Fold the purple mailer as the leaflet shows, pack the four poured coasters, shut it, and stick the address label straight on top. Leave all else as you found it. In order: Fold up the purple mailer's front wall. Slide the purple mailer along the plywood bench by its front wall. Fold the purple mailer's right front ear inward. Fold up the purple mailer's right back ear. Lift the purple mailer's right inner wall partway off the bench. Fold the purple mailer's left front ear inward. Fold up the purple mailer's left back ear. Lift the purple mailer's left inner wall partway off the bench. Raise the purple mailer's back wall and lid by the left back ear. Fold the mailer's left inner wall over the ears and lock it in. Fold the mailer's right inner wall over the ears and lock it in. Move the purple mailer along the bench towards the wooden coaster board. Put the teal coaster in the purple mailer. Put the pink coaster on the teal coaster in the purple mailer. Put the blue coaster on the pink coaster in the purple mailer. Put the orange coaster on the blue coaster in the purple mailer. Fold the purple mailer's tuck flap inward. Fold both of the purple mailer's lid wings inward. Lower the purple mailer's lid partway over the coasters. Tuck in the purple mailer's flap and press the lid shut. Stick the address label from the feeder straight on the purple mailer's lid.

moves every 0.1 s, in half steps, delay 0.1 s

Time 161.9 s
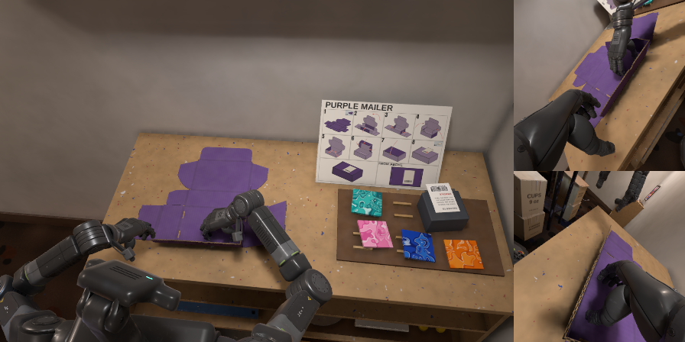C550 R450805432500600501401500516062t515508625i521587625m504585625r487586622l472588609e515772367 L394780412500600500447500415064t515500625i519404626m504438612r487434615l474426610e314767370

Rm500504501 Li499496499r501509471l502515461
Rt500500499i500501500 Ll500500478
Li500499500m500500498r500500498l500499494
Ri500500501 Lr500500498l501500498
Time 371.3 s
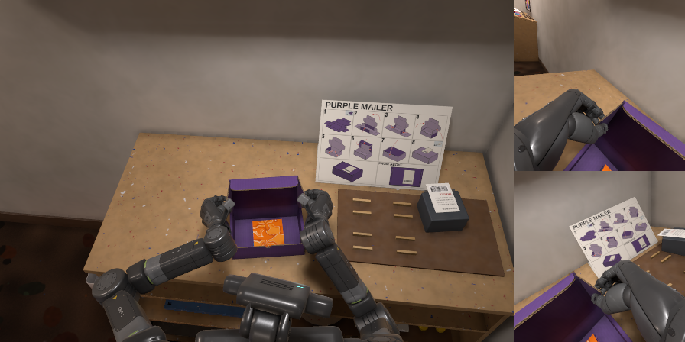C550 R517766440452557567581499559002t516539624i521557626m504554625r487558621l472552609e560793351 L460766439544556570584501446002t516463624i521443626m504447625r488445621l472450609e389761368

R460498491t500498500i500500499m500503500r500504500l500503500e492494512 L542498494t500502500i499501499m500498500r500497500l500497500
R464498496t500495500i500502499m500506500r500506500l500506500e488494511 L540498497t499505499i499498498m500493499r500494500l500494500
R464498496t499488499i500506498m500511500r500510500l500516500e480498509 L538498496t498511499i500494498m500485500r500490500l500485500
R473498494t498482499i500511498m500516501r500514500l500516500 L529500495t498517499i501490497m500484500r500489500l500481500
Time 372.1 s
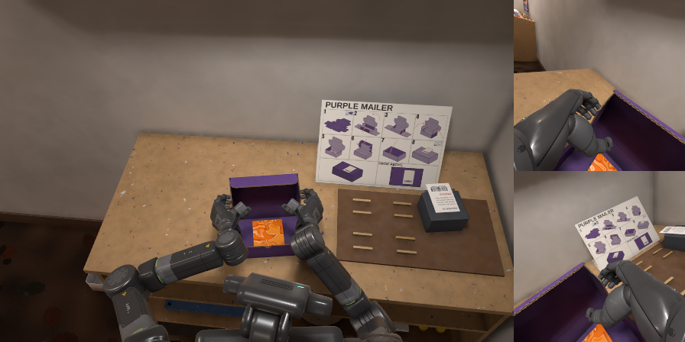C550 R513765437451555568580498560059t515510624i521587623m504582625r487585622l471583610e557793352 L465765436545555570583503445060t515491624i521413623m504419625r488422622l472418610e395763371

R593472477509486497500i500497502l501503500 L409470472508514503500i500502502l500496500e393464426
R570474488505478492500i500493502 L433474483505522508500i500506503e409456431
R545486493501470487500 L458486492501530513500i500506502e426456441
R530492498501466484500l500501499 L472492496499534516500i500503501
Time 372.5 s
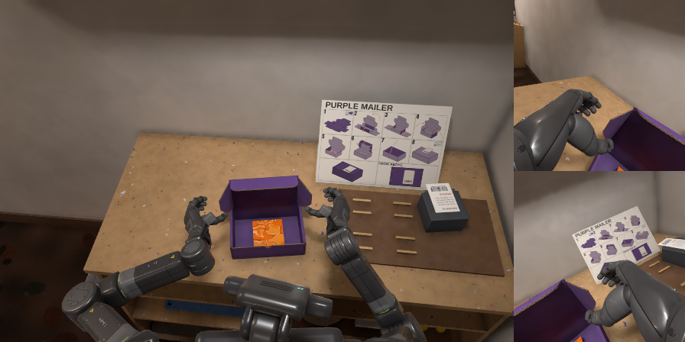C550 R528761433445553564572492568063t515508625i521587625m504585625r487586622l472588610e576792343 L449761431551553567576508436063t515492624i521412625m504415625r488414622l472412610e374756358

R528494497500466481500l500502499 L474492495500536519500i500502500l500499499
R527492496502466482500 L474490493500536519500
R525490495502466482500l499502499 L475492491501534517500l500500499
R527492496502464482500 L476492494501534517500
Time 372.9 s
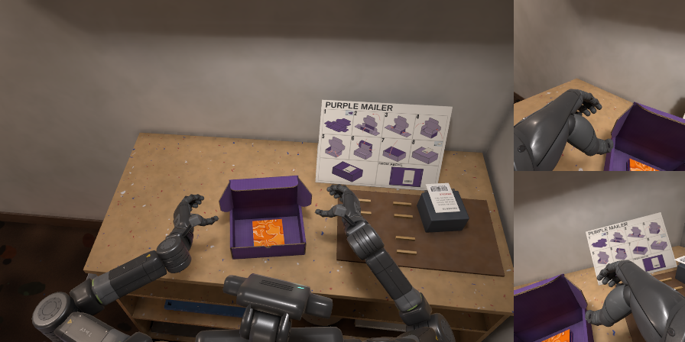C550 R533760432439560551553483583062t515508625i521586625m504585625r487586622l473587610e591784340 L444760430559561553556516419062t515492624i521415625m504415625r488414622l472412609e363748347

R528490497502464482500 L474492495500534519500
R527492496499466483500 L474492495498534518500l500500501
R524492496502466482500 L476492496500534519500
R518492505505468482500 L482492502504532519500
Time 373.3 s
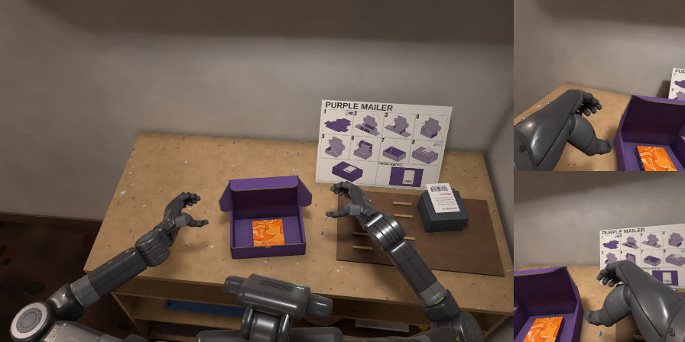C550 R539759430436569534525477594062t515508625i521586625m504585625r487586622l473585610e605771336 L439759428562569537530522407062t515492624i521415625m504415625r488414622l472411609e356738337

R510494514507472478500 L490492512506528523500l500501500
R502494523512476474500 L498494522510526525500l500500499
R496496528515476474500 L502496530511524526500
R494498532516476472500 L504498531512524529500l500499500
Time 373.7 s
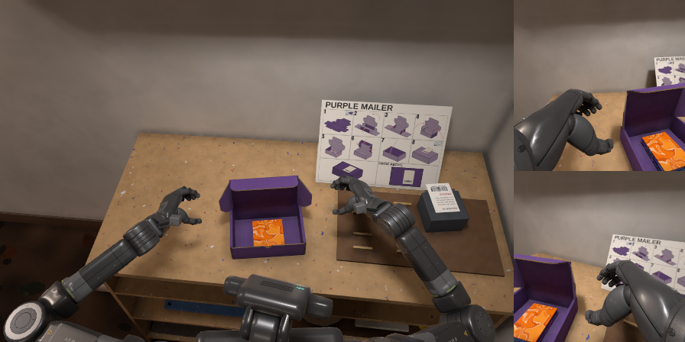C550 R540758433442576528505469595062t515508625i521586625m504585625r487586622l473585610e607766339 L438758431557576531510530405062t515492624i521415625m504415625r488414622l473413609e356736337

R493498529516478472500 L505498529514522530500
R494498527516478472500 L506498528515522529500e512488529
R493498526516478472500 L506498528515522529500l500501500
R493498526516478472500 L506498528515522529500
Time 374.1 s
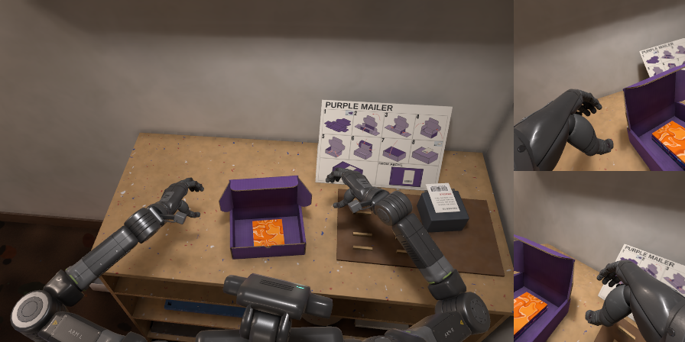C550 R539759440453584528483461591062t515508625i521586625m504585625r487586622l473585610e606763345 L438759437546584530489539409062t515492624i521415625m504415625r488414622l473412609e358734343

R493500526516478472500 L506500528514522530500
R494500524516478472500 L504502527514522530500
R494502524516478475500 L505500525513524528500
R494502524516478475500 L505502522513524528500
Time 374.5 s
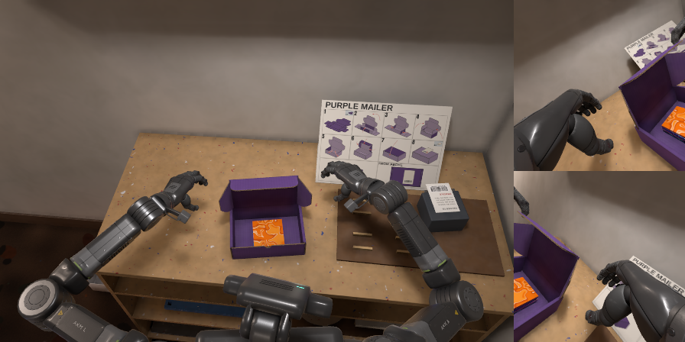C550 R538759446466589530461457582062t515508625i521586625m504585625r487586622l473585610e603761351 L439760443533589532466543416062t515492624i521415625m504415625r488414622l473412609e361732349

R493502522515480474500 L504502519513520528500
R495500511509486482500 L503500514510512518500
L501498506505506508500
R501498498
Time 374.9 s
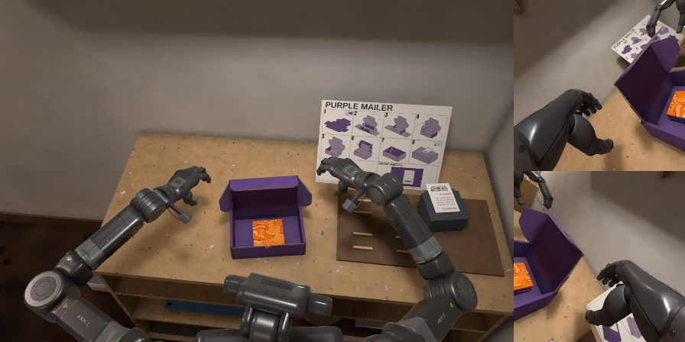C550 R538760450475591534446458573062t515508625i521586625m504585625r487586622l473585610e600759356 L439760447523591535450542424062t515492624i521415625m504415625r488414622l473412609e364731353

L500498496
hold
R493500503 L508500503
R478502508 L520502510
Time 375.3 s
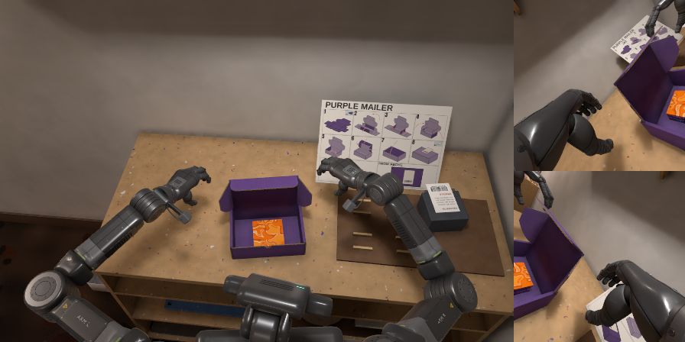C550 R538760450475591534446458573062t515508625i521586625m504585625r487586622l473585610e600759356 L439760447523591535450542425062t515492624i521415625m504415625r488414622l473412609e364731353

R468502513 L531502515
R462504514 L534504517
R464504515 L534502517
R462504514 L534502517
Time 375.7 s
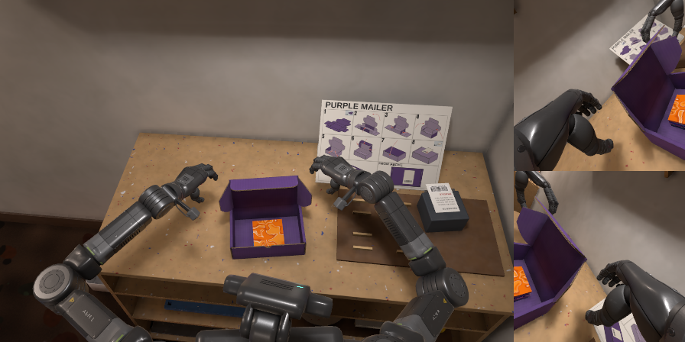C550 R530761453475591534446458573062t515508625i521586625m504585625r487586622l473585610e595760360 L446762451523591535450542425062t515492624i521415625m504415625r488414622l473412609e368732359

R461500506 L538500508e521500526
R460500488 L541500491e515502517
R455498473 L546498477e511506512
R456500469 L547500471e513508513
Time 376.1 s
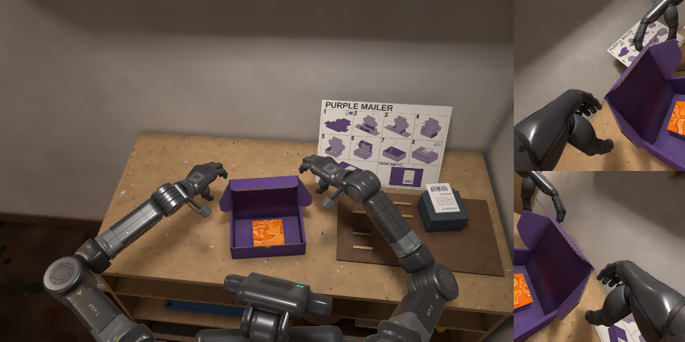C550 R523762453475591534446458573062t515508625i521586625m504585625r487586622l473585610e592761363 L453762451523591535450542425062t515492624i521415625m504415625r488414622l473412609e371733363

R458500473 L544498476
R463498481 L540498483
R464498486 L536498488
R465498487t501501500 L535498490
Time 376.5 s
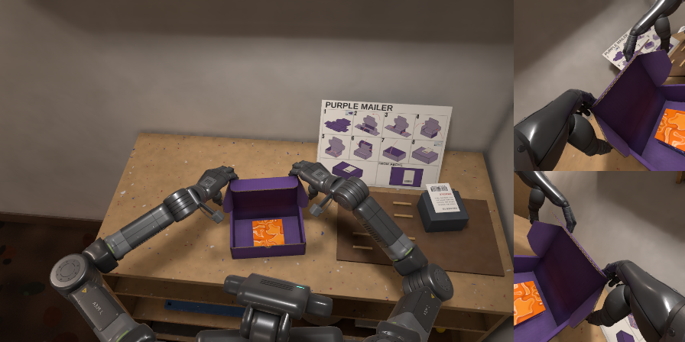C550 R515762449475591534446458573063t514507625i521586625m504585625r487586622l473585610e590763364 L461762447523591535450542424062t515492624i521415625m504415625r488414622l473412609e374734365

R474500481507500500500 L528502482506500499500
R488506471519500500500 L516508472517500499500
R496512462528500501500 L506512461526500500500t501498500
R501514458529500502500t502503500 L503514459529500502500
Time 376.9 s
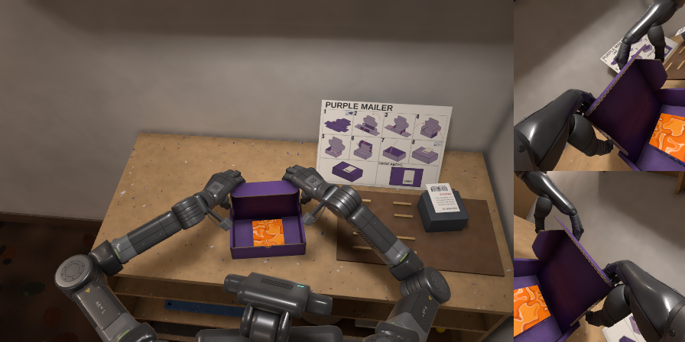C550 R511763445475588541446452569063t514507624i521586625m504585625r487586622l473585610e588766363 L466763444524588542450548428063t514493624i521415625m504415625r488414622l473412609e375737366

R502518461529500502500i500499501 L502518461531500501500t502498500
R501520465531500501500 L501522465531500501500
R499522468531500501500 L503524466531500501500
R499524468529500500500 L502524468531500501500
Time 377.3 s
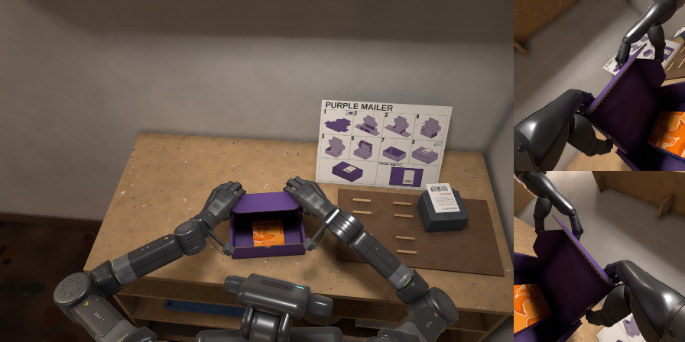C550 R511766438474577559447438558062t514508624i521586626m504585625r487586622l473585610e592774352 L466766437523577559450562439062t514492624i521414625m504415625r488414622l473412609e372748359

R501526469528500501500t502502500i500498500 L501524469529500502500t503499500e497552465
R502526475526500500500 L500524474528500501500
R501526479526500500500t502501500 L500524478526500500500
R502526482526500500500i500499499 L500526481526500500500
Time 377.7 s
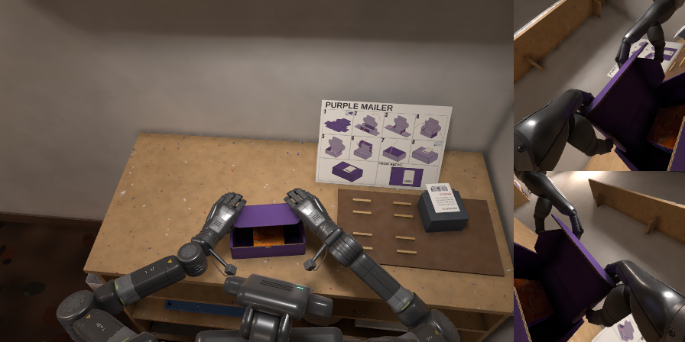C550 R511770433474564572447428545060t515510624i521585626m504585625r487586622l473585610e592783340 L466771432523564573450572453061t515491624i521414625m504415625r488414622l473412609e371758352

R504526483524494496500t502500500 L498524482523506505500
R509524487519484489500 L493524486519518515500
R511520490516474482500 L490520489515526521500
R514520493514470478500t502499500 L487520491514530523500
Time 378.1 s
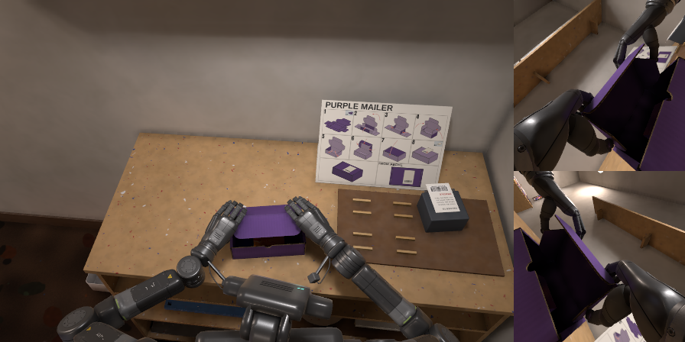C550 R512775430471554579440425529061t516509624i521585625m504585625r487586622l473585610e593786332 L465775429525554580442575468062t516491624i521414625m504415625r488414622l473412609e370766345

R515524491512476482500t500499500 L488524490511524516500t499500500
R516528489t499499500 L487530487506512509500t498501500
R514532485t498500500i500500501 L488532485
R514532485 L486532484i500502500
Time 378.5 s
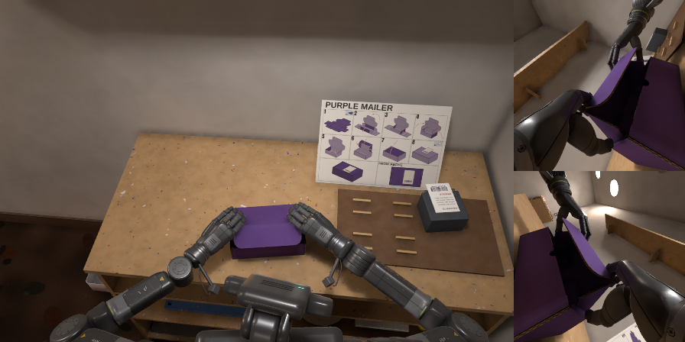C550 R514780428466552578430430516062t516508624i521586625m504585625r487586622l473585610e604774334 L463780427531552580431570481062t516491624i521413625m504415625r488414622l473412609e367766340

R511524490t499500500 L489524488i500503500
R506512494i500497500 L494512494i500504500
R501504498i500497500
Ri500497500
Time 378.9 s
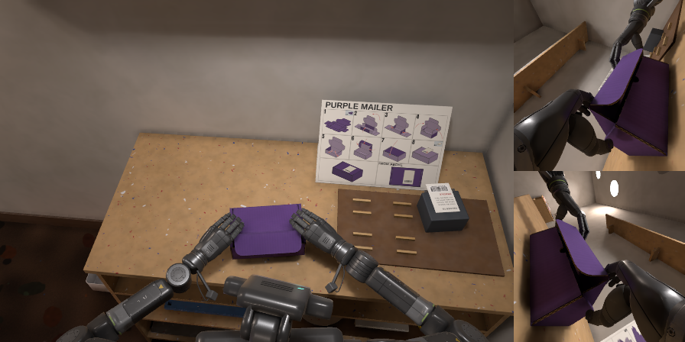C550 R516784426466552578430430516062t515508624i521587626m504585625r487586622l473585610e605775330 L461784425531551580432570481062t515492624i521413625m504415625r488414622l473412609e368770334

L500500500i500504500
R502496501i500497500 L499496502499500502500
R509478508498498499500i500496500 L490478508496502502500
R519456519495496497500 L480456516496504502500
R524444525491496496500i500499500 L474446521492504502500
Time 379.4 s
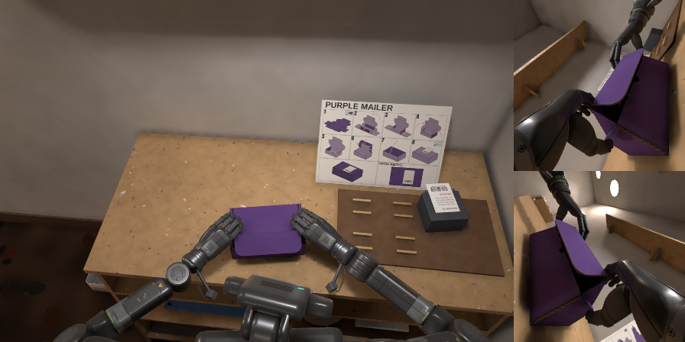C550 R517783427466552578430430516061t515508624i521584626m504585625r487586622l473586610e605774331 L461783425531553579431570480061t515492624i521416625m504415625r488414622l473412609e367768336

R526444526487498499500 L475446524487502501500
R525450528478502500500i500502500 L473450528478498498500
R527454532470506502500l500502499 L469454530470494495500i500499500
R530456534465510503500 L467456533466490494500i500498500
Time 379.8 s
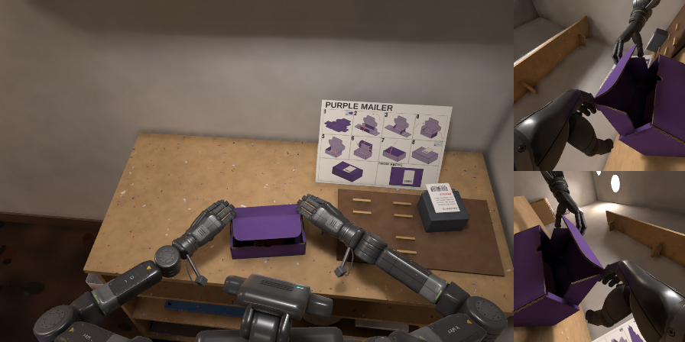C550 R521773432465560572429433521061t515508624i521584626m504585625r487586622l473586610e612756339 L456773430532560574431568475060t515492624i521417625m504415625r488414622l473412609e362752342

R530458534465510503500l499504499 L467458533464490496500
R530458534466510504500l499504499 L468458532466490494500
R528460530469510504500l499504499e498394525 L470460528467490495500i500499500
R519472519480506501500l500502499e495434516 L481472519479494496500
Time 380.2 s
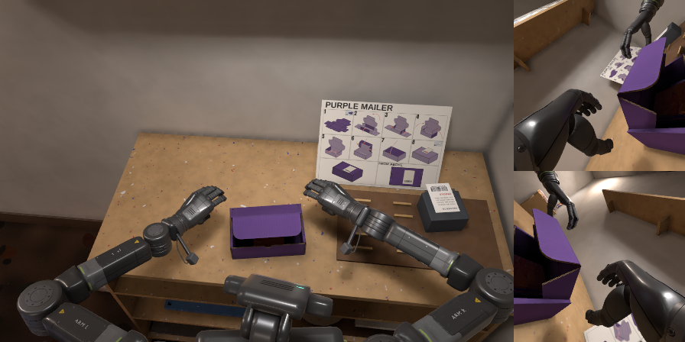C550 R529765439468576556434440544061t515508624i521585626m504585625r487586622l472588610e614729348 L448765437529576558436560453061t515492624i521415625m504415625r488414622l473412609e361724349

R507486507491502499500 L491484506e504472505
R501496498
hold
Rl499502499
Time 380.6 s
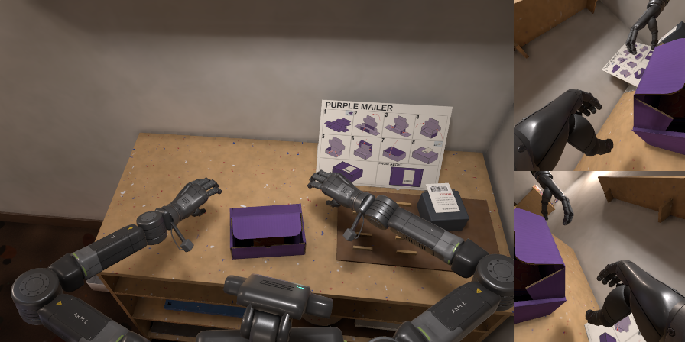C550 R530763441469580551434443549061t515508624i521585626m504585625r487586622l473586610e614726349 L446763439529580553438558447062t515492624i521415625m504415625r488414622l473412609e361721349

hold
Rl499503499
R497502501499496497500e497480505 L502494494497496501500
R498504506500492496500e491466513 L502492489494492501500
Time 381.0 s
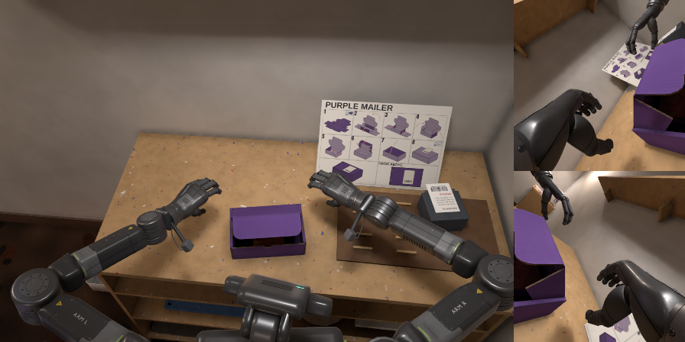C550 R530763441469580552434443549061t515508624i521585626m504585625r487586622l473585610e614726349 L446763439529580553438558447062t515492624i521415625m504415625r488414622l473412609e361721349

R501502513503492492500 L503490485492492502500
R503504514503490492500 L502494482492492502500
R502504511502488494500 L504490483492490502500
R502504508502488494500 L504490483492490502500
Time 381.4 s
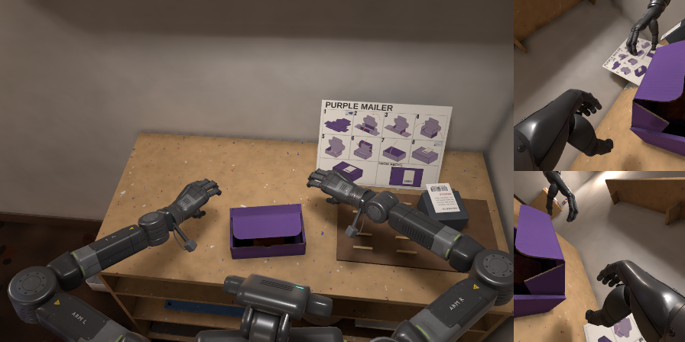C550 R530764444470581550429446544061t515508624i521585626m504585625r487586622l473585610e613725351 L447761436525583550440554441062t515492624i521415625m504415625r488414622l473412609e361718349

R499506516502486489500 L505486477487486501500
R499510528502478482500 L505482467483480501500
R498514537504470479500 L506478458477474502500
R498516539505466477500e460518548 L506476454475472503500
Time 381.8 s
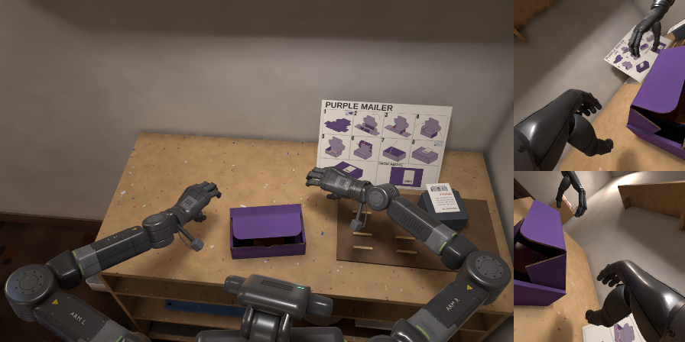C550 R530766449471584547417454531061t515508624i521585626m504585625r487586622l473585610e608734357 L447758430518589543449546427062t515492624i521415625m504415625r488414622l473412609e362712348

R497516538505466477500e453512551 L509478453472472503500
R496514540506468476500e448504555 L512478455472470503500
R494516539505468474500 L525480469473472504500
R494516542505468474500 L545488489473472504500
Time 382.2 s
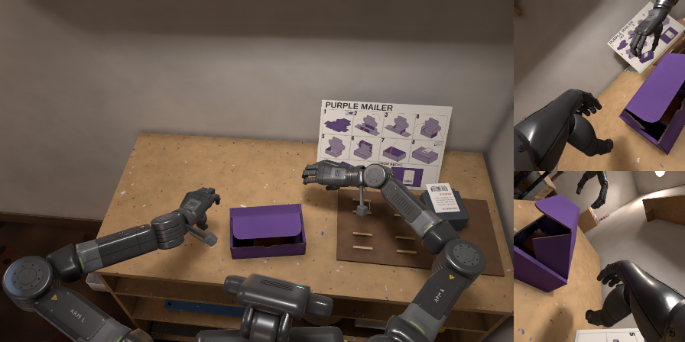C550 R530770456474586543407466512061t515508624i521585626m504585625r487586622l473585610e601736365 L449755422510595530463531412062t515492624i521415625m504415625r488414622l473412609e364706350

R488516537504470476500 L563492505475472503500
R478520531503472481500 L572494511475470503500
R453522517503480485500 L571494508475470503500
R423526501 L569494507473472504500
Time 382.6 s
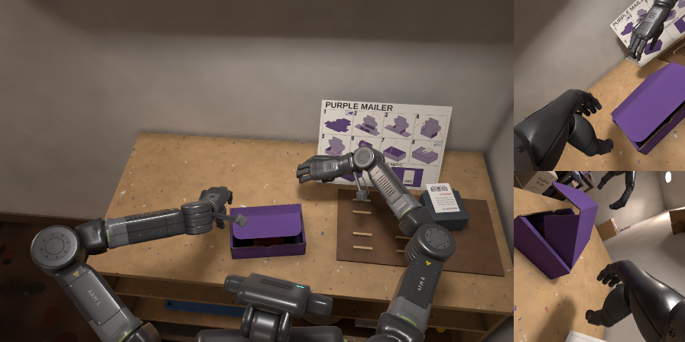C550 R527774464478589540402480491061t515508624i521585626m504585625r487586622l473585610e587735376 L461754422503599513482513403062t515492624i521415625m504415625r488414622l473412609e378697363

R399530487502498497500e459508519 L571496505475472503500e599470552
R392536483e458510518 L572500503477474502500e599476545
R394540484e453516517 L576514504484480502500e596492543
R400550481e451526516 L583536504e592510543
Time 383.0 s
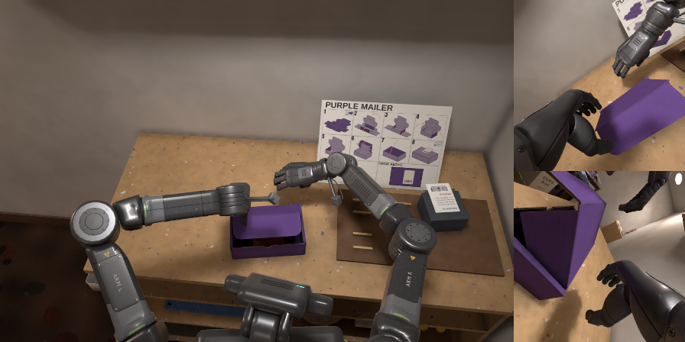C550 R507781462479589540402482489061t515508624i521585626m504585625r487586622l473585610e578737381 L475754423500600496500496400062t515492624i521415625m504415625r488414622l473412609e398691374

R414554478e459528512 L571540501497498501500
R433550471e475524505 L539524499
R458534473
R480514483
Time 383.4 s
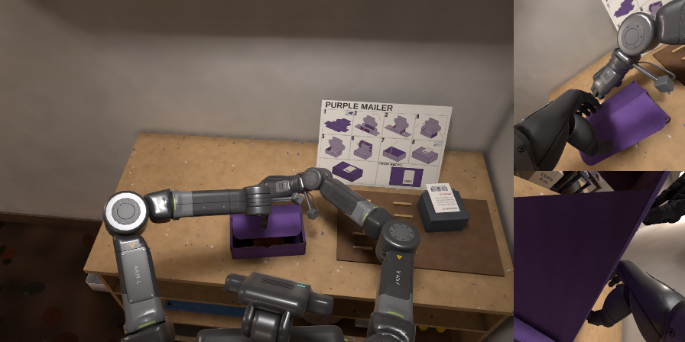C550 R491792458480589540402482489061t515508624i521585626m504585625r487586622l473585610e570741383 L487761423500600494503494400062t515492624i521415625m504415625r488414622l473412609e412693381

hold
hold
hold
hold
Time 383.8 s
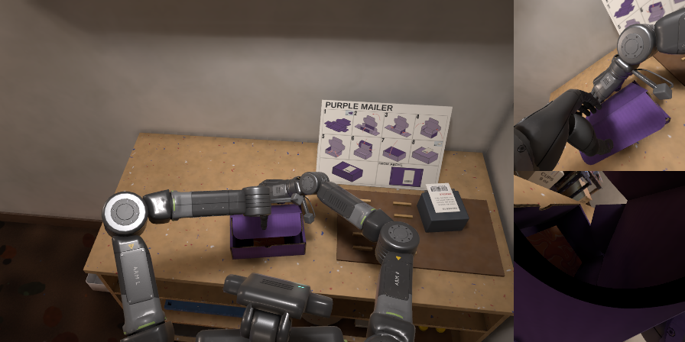C550 R490793457480589540402482489061t515508624i521585626m504585625r487586622l473585610e570742383 L487761423500600494503494400062t515492624i521415625m504415625r488414622l473412609e412693381

hold
hold
R497496498 L498496499
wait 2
R501498498 L499498497
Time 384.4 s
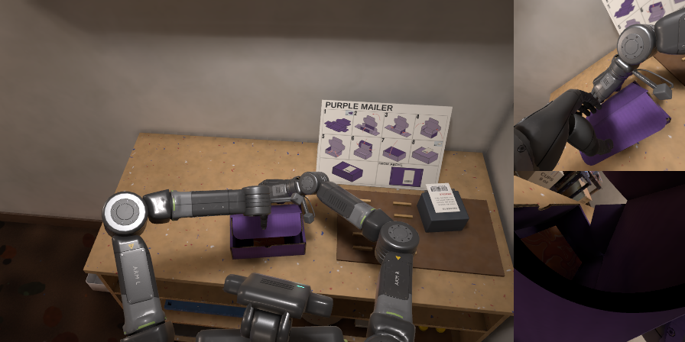C550 R490793457479589540402482489061t515508624i521585626m504585625r487586622l473585610e570742383 L486760423500600494503494400062t515492624i521415625m504415625r488414622l473412609e412693381

hold
L499500497
L499510497
L499522497
L501528498
L501528498504500500500
